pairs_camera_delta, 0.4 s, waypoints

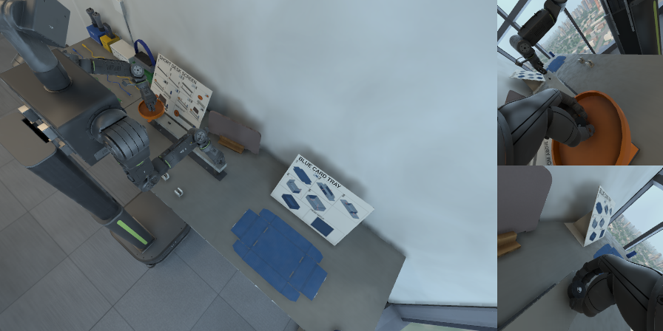R -162 -27 1265, -11 47 88, 92 39 -9, 22, tips 9 22 104, 21 55 105, 5 57 105, -8 36 47, -18 35 43. L -551 -324 1369, -12 48 87, -60 -73 32, 16, tips 20 -27 103, 20 -53 104, 5 -58 105, -8 -36 47, -18 -35 42. Base. Camera 1251, 12 -47 -87

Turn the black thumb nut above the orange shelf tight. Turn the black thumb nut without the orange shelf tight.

R: position x=-2 y=+0 z=-1 rotation rx=-0.3 ry=-0.2 rz=+0.4 grip=-15 thumb thumb_x=+3 thumb_y=+18 thumb_z=-6 index index_x=-3 index_y=-11 index_z=-3 middle middle_x=+0 middle_y=-11 middle_z=-4 ring ring_x=+0 ring_y=-1 ring_z=+1 little little_x=+0 little_y=-1 little_z=+1 | L: position x=+4 y=-3 z=+0 rotation rx=+0.2 ry=+0.3 rz=+0.1 grip=-15 thumb thumb_x=-13 thumb_y=-14 thumb_z=-6 index index_x=-1 index_y=+5 index_z=-1 middle middle_x=+0 middle_y=+12 middle_z=-5 ring ring_x=+0 ring_y=+0 ring_z=+0 little little_x=+1 little_y=+1 little_z=+1 | base forward=+0 left=+0 turn_left=+0.0
